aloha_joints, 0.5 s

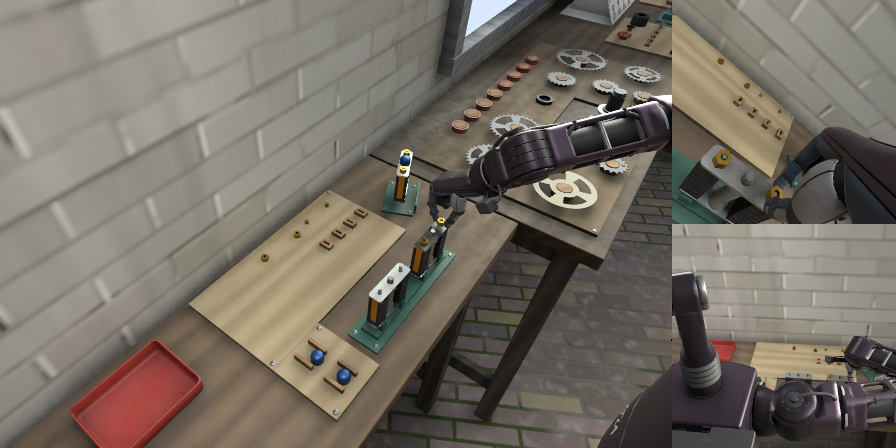R joints 109 82 -123 127 49 -56 64, 436 -300 973, 1 0 -100, 100 -8 1, 3, tips 12 29 105, 13 50 106, 6 38 58, -9 35 52, -18 34 47. Torso joints 694. Base. Camera 223 276 1536, 44 -56 -70, -79 -62 1
[1.895, 1.428, -2.138, 2.225, 0.856, -0.986, 1.123, 0.04, 0.012, 0.029, 0.105, 0.013, 0.050, 0.106, 0.006, 0.038, 0.058, -0.009, 0.035, 0.052, -0.018, 0.034, 0.047, 0.694, 0.000, 0.000, 0.000]

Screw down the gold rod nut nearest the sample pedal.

[1.895, 1.428, -2.138, 2.226, 0.856, -0.986, 1.123, 0.06, 0.003, 0.028, 0.105, 0.023, 0.051, 0.106, 0.006, 0.038, 0.057, -0.009, 0.034, 0.052, -0.017, 0.034, 0.047, 0.694, 0.000, 0.000, 0.000]
